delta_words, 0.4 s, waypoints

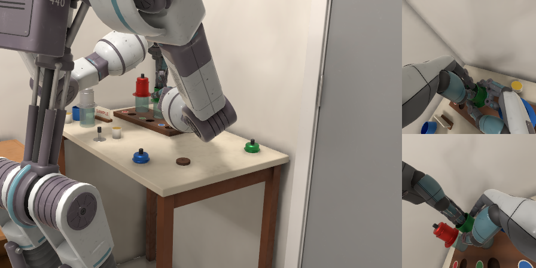R -134 467 1980, -61 25 75, 78 0 63, 30, tips 22 23 153, 22 90 155, 9 56 79. L -140 423 1982, -2 100 -1, 4 0 -100, 1, tips 23 -47 153, 34 -69 155, 9 -68 154. Base. Camera 581, 1 30 95, 100 -4 0

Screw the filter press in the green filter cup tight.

R down 3 tipaway 0 close 15t499513498i502486497m500500500 L left 2 down 2 away 2 tipnear 1 cw 50 tipright 1 close 1t500487496i498506497m500507497 B500500500
